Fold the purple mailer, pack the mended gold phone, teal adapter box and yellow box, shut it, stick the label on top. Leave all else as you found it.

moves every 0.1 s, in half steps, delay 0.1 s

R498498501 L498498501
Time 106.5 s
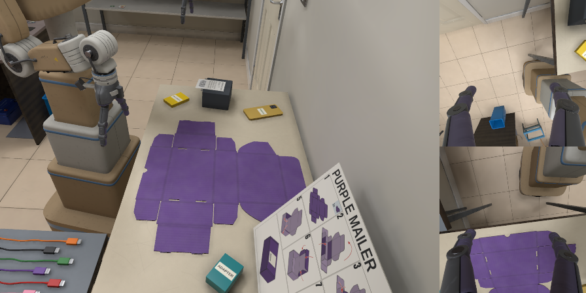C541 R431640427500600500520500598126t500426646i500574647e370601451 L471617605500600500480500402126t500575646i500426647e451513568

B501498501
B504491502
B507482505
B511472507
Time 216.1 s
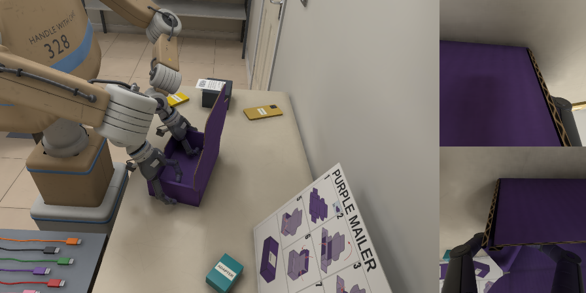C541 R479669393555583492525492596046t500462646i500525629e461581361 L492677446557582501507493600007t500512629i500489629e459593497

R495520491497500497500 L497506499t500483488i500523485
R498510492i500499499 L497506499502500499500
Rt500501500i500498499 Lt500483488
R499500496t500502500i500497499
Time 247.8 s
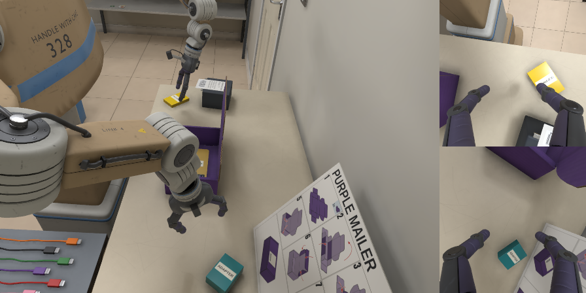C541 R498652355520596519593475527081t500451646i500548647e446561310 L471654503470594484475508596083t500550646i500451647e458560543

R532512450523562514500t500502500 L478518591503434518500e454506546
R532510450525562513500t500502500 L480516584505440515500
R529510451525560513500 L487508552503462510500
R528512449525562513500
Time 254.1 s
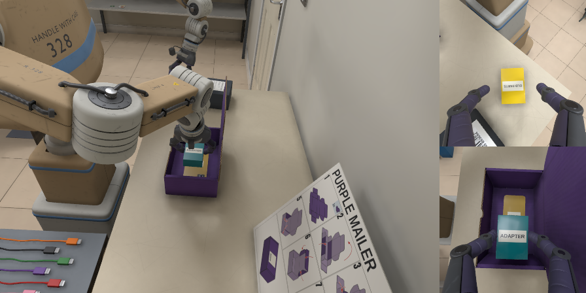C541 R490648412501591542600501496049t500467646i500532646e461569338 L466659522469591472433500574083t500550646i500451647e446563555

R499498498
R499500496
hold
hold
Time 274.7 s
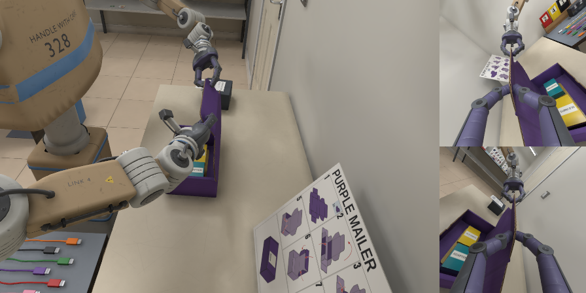C541 R496614402526522594571430496000t500494645i500507646e433582305 L498614446517521404429570503000t500506645i500493646e445582550

R485530498497500444500 L484530503499500444500
R487528498497500444500 L486528502497500444500e485522498
R489530499497502442500 L490530501497498444500
R494530500497502444500 L494530502497498444500
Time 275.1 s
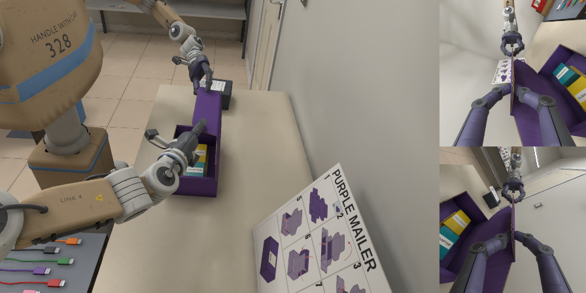C541 R494619402533512594539408498000t500493645i500507646e428587305 L496619446523511403462592501000t500506645i500493646e440587550

R497528499497500444500e500526519 L496528501497500444500
R499528498496500447500e504524520 L498528501498500448500
R499518498498502467500 L498518501500498466500
hold
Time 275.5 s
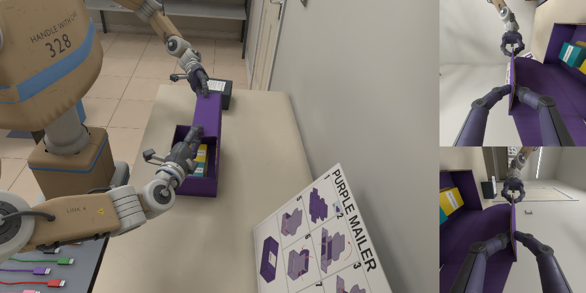C541 R494625402535501594502400500000t500493645i500507646e427592308 L496625446526500403498600500000t500506645i500493646e439593547

R497500499499500498500
hold
hold
R499496498501500510500t500511495i500481491 L499496503502500512500t500489495i500519491
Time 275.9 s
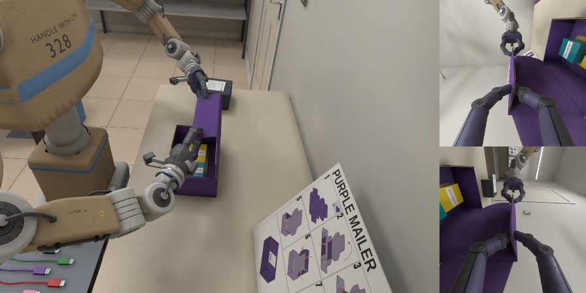C541 R493625402535500594500400500000t500493645i500507646e427593308 L496625446526499404501600500000t500506645i500493646e438594547

R501490497500500521500t500504498i500493497 L499490503501500523500t500496498i500507497
R501486496500500527500t500499500i500501500 L501486502502500527500t500501500i500499500
R500484494500500527500t500497500i500503500 L499484504502502527500t500503500i500497500
R501482483502500533500t500495500i500504500 L501482516501502531500t500505500i500496500
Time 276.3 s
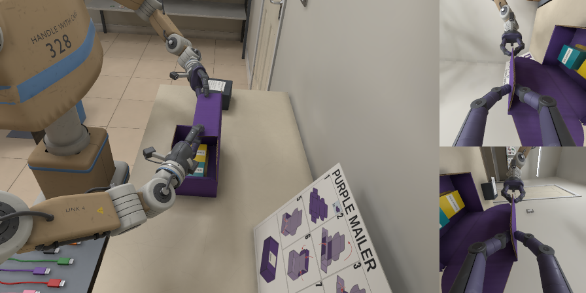C541 R494623402535504594514401499001t500492645i500510647e427592307 L496623447526504404486599501001t500508646i500490647e439592548

R502478472502500539500t500487500i500513499 L503480530502500539500t500514500i500487499
R503476455502500547500t500488501i500514499 L508476546502500547500i500487499
R503476444502500552500i500512498 L511474555502500552500i500488499
R511482440503500556500i500503500 L516482558503500556500i500496500
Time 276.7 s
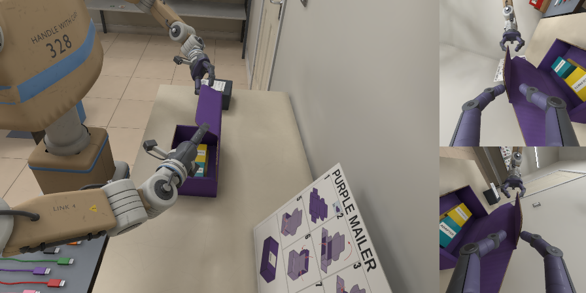C541 R495620395533513594543410498027t500479646i500523646e425586303 L498620454524513404458591502027t500521646i500477646e438586553

R519490440503500558500i500499500 L525492559503502558500i500501500
R526500442503498558500t500499500i500497501 L533500557503502558500
R529506440502498560500 L537506558505500561500i500503500
R531512446498500561500 L535514552507498561500
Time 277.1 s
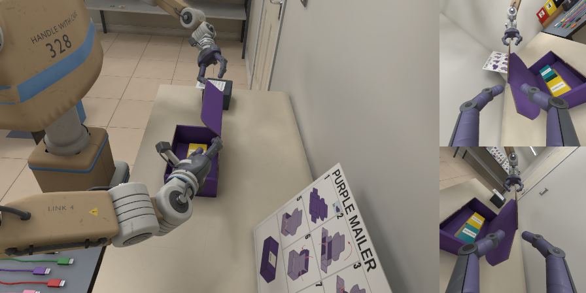C541 R499619382525523594576435496029t500478646i500523647e427580300 L503619466516523404425566503029t500522645i500476646e440580555

R527520454493502559500 L530520543512498557500
R519532467486504557500 L522530531519496555500
R514542479478506555500 L517540520529494552500
R512550486471508553500 L512550513535494550500t500501501
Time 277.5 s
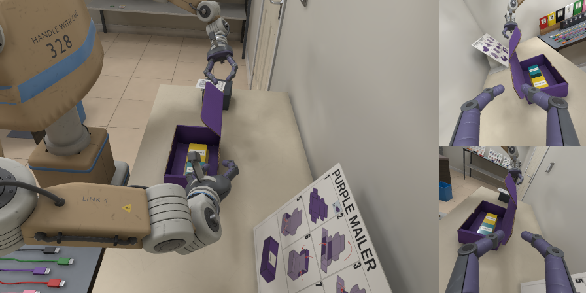C541 R504625373515537592596471496029t500477646i500522647e437575305 L509625475506537407404529505028t500522645i500478646e448576550

R510548491469506549500 L511548509533494546500
R505530494479504532500 L508530504524496530500
hold
hold
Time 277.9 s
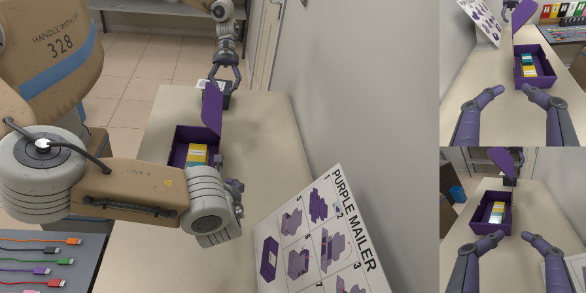C541 R506634370505554584600499495029t500477646i500522647e448571314 L512634477497554416400501505029t500523646i500478646e459571539

hold
hold
hold
hold
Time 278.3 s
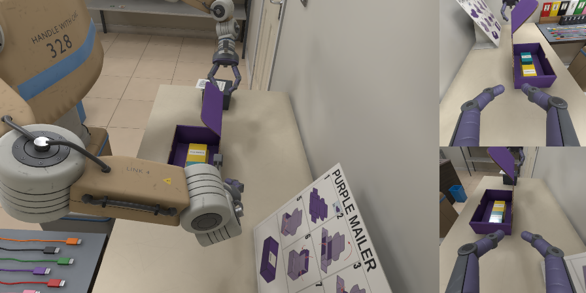C541 R506634371505554584600499495029t500477646i500522647e448570315 L511634477497554416400502505029t500523646i500478646e459571539

R497498503
hold
hold
hold
R497496524t500503499i500495499e504498505 L495496477t500497499i500502500e506500494
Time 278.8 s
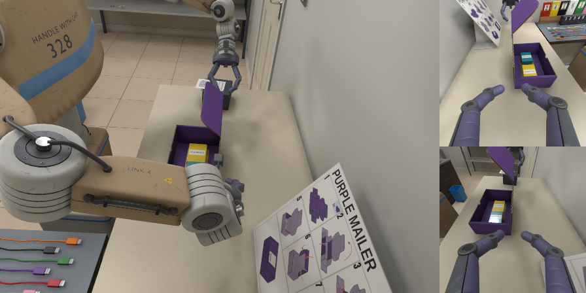C541 R506634371505554584600498495029t500477646i500522647e448570315 L512634476497554416400502505029t500523646i500478646e459571539

R498496547t500508498i500487496 L496496453t500491497i500510497e507502487
R500494559t500504499i500494498 L494496441t500496499i500504499
R500496552t500508498i500489496 L494496447t500492498i500511497
R498496534t500497501i500506502 L494498466t500503501i500497502
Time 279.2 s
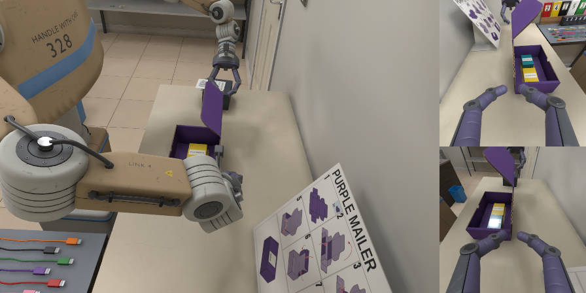C541 R506634377505555584600499495016t500482645i500515645e449571316 L511634470497554416400502505018t500518645i500483645e460571537

hold
Rt500495502 Lt500505502
Li500497501
hold
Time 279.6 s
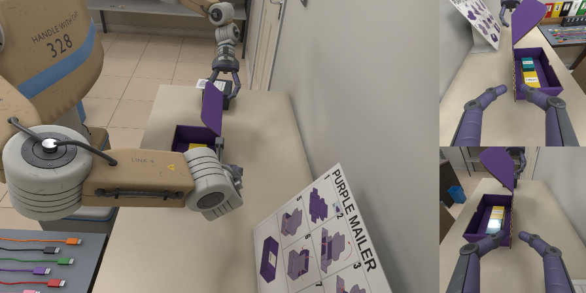C541 R507634383505555584600498495021t500480646i500519646e449572316 L511634465497554416400502505021t500519646i500482646e460572537

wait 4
Rt500505500i500496500 Lt500494500i500505500
hold
R497498499t500506500i500496500 Lt500494500i500505500
Rt500505500i500496500 Lt500494500i500505500
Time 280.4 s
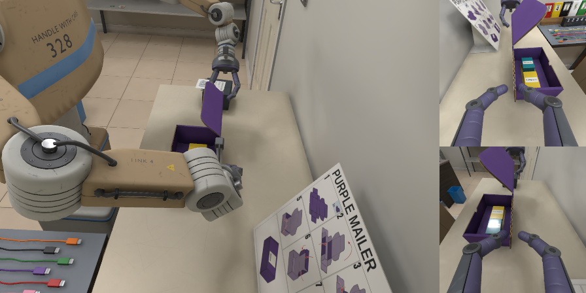C541 R507634383505554584600498495016t500484646i500516646e449572316 L511634465497554416400502505014t500515646i500485647e460572537

R496496501t500505500i500496500 L497496499t500494500i500505500
Rt500505500i500496500 Lt500494500i500505500
Rt500505500i500496500 Lt500494500i500506500
Rt500505500i500496500 Lt500500499i500506500
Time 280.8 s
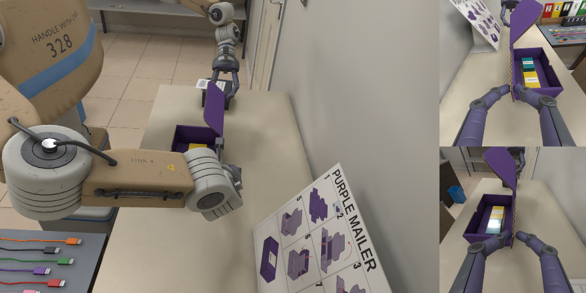C541 R507634382505554584600498495005t500491646i500512646e449572316 L511634465497554416400502505002t500508647i500490647e460572536

Rt500504500i500495500 Lt500497498i500504498
Rt500501499i500498500 Lt500491496i500512494
Rt500506497i500492497 Lt500484493i500518490
Rt500512494i500484492 Lt500484492i500521489
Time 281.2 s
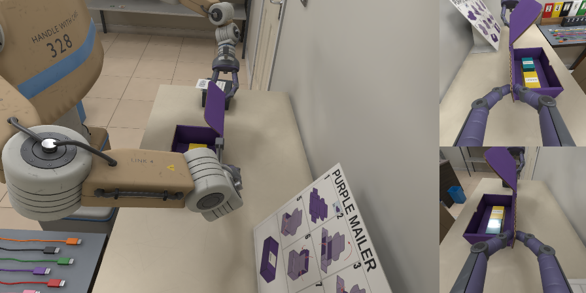C541 R507634382505554584600498495000t500493646i500510647e449572316 L511634464497554416400502505000t500507646i500492647e460572536

Rt500516492i500478488 L496496501t500484492i500521488
Ri500479489
Ri500479489
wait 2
L498496501500502500500
R497498499499500498500
hold
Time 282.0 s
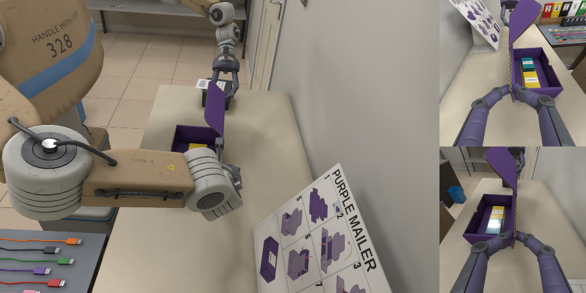C541 R507634383505554584600498495000t500495646i500509646e449572316 L511634465497554416400502505000t500506646i500492646e460572536

R490498501500510500500 L487498500500490500500
R478500503500530500500 L477498499500470500500
R470500505500544500500 L470498499500456500500
R466498506502550499500 L468498498500450500500
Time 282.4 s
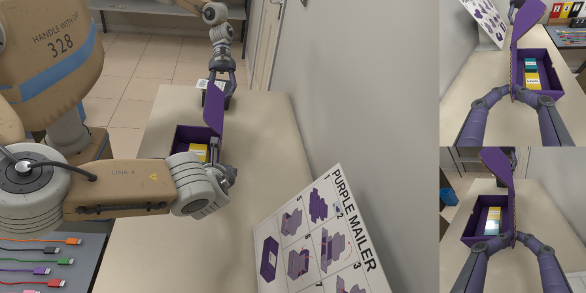C541 R505634383516555582598498482000t500495645i500509646e443575311 L509634464507555417400502493000t500505646i500492646e455575542

R469498510502552499500 L470498493497448499500
R473498513502552499500 L472496490497448499500t500486493i500522488
R474498517504550499500 L472496486497450499500e455518525
R473498521504550499500 L471496482497450499500
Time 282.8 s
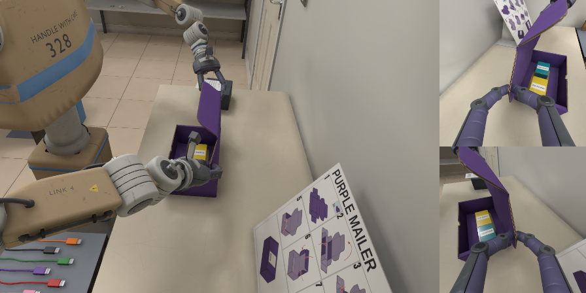C541 R500634384544555571586498449000t500496645i500510646e427581301 L504634464536555425409502458000t500504645i500491646e441581553

R473498527504548499500e478528503 L469496474496452499500
R473498534504546499500t500512494i500477488 L470496470496456499500t500489494i500524488
R473498542504542499500 L472498463497460499500
R476498545502538499500 L474498458497462499500
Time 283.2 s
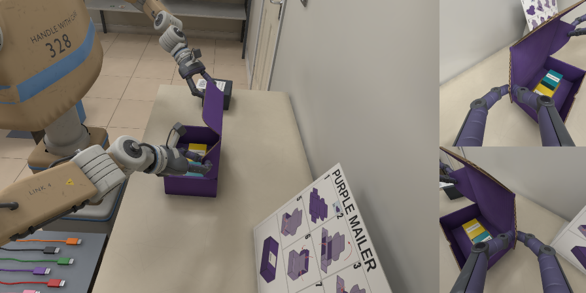C541 R496634388566553553564498423000t500496645i500510646e421586301 L500634460559554440428502430000t500504645i500491646e434587555

R482500537500528500500 L480498464500472500500
R490502522500514500500 L487500479500486500500
R497500509
hold
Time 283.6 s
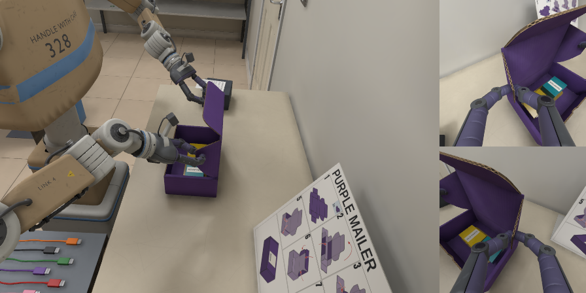C541 R494634393573553542551499414000t500495646i500509646e421596308 L497634455568554450441501419000t500506646i500491646e434596548

hold
R495500506500496500500t500507497i500488495 L496498495500504500500t500493497i500512495
R494500506500492500500t500499500i500499500 L494498494500508500500t500501500i500501500
R494500506500488500500t500498500i500502500 L492498494499512498500t500502500i500498500
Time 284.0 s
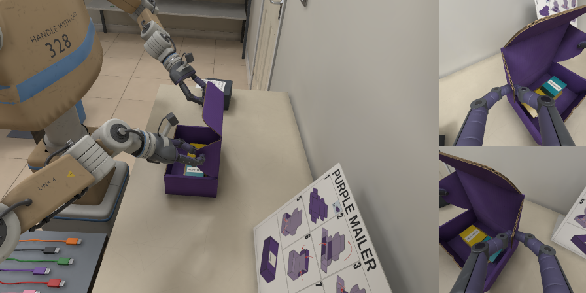C541 R493634394573553543552499414000t500495646i500510646e421596308 L496634455568554450440501420000t500506646i500491646e433596548

R494498506500484500500t500496500i500504500 L491498492499516498500t500504500i500496500
R492498509500478500500t500487499i500510500 L491498492500524500500t500512500i500490500
R492498509500470500500t500477500i500523500 L493498492500532500500t500522500i500478499
R494498508500464500500i500524499 L494498494500534500500i500477499
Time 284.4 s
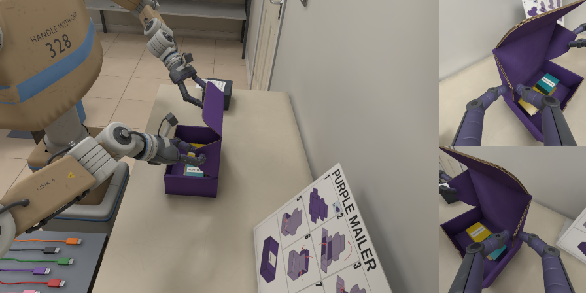C541 R492634395567553552562498422017t500485646i500519646e422593306 L495634454561553441430502429017t500516646i500482647e434594550

R494498506500464500500i500520499 L494498495501536502500i500481499
R493498504500464500500i500511499 L492498496501536502500i500489499
R493498504498464501500i500504499 L492498496502536499500
R495496506498464501500i500499500 L494498495502536499500i500501500
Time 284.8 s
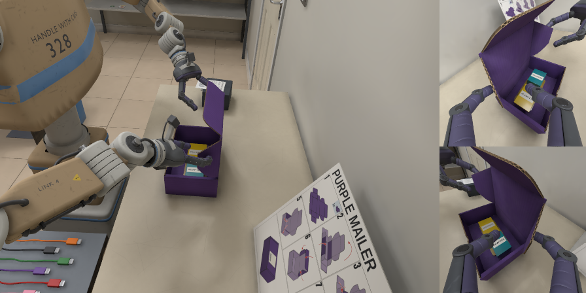C541 R491634397552553567580498440057t500469646i500543645e423588303 L494634452544554428414502448056t500530646i500458645e437588552

R495496506500464500500i500495501 L497498497500536500500i500505500
R497498505500464500500i500492501 L497498497501536502500i500507501e530480488
R499498504500466500500i500491501 L497498497501534502500i500509501
R499498504498466501500i500489501 L498496494500534500500i500511501
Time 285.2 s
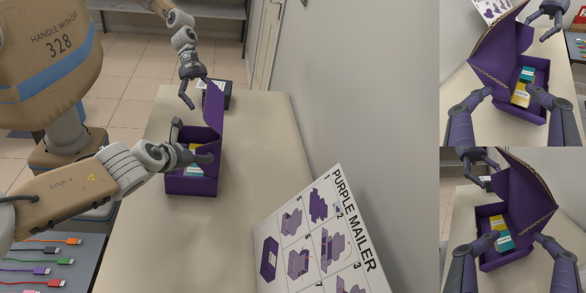C541 R490634397534554577592497461056t500469646i500542646e427584303 L493634452525554420404502471055t500531646i500459646e441584552

R500496500498468501500i500490500 L499496498500532500500i500511500
R502490472496472501500i500491500 L504490526504528501500i500510500
R503484442492476502500i500492500 L512484557509524501500i500508500
R506480425490478501500e520450491 L515480575510522499500
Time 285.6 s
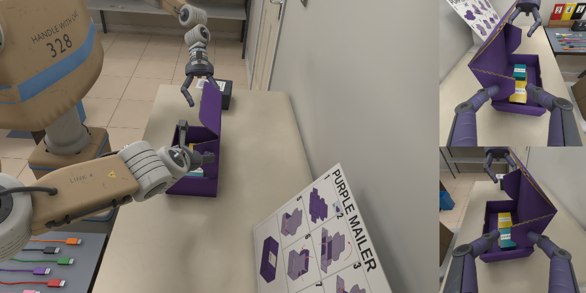C541 R490633393517555581598498480046t500469646i500532646e433581305 L493633455508556417400502491044t500531646i500469646e446581549

R511480423488480502500i500498500 L518480576510520499500i500501500
R528484437490484501500 L531484559511516501500
R545488456494490500500i500501500 L549490537506510500500i500498500
R563492474 L566494517504506501500
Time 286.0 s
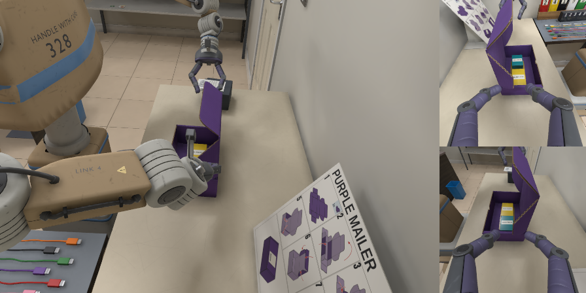C541 R494630379507561579600498493043t500469646i500529646e437572304 L498630469498561421400502504042t500531646i500472646e449573550

R568496489498498501500 L571496505
R545498496 L548496500
R515496500
R496496501
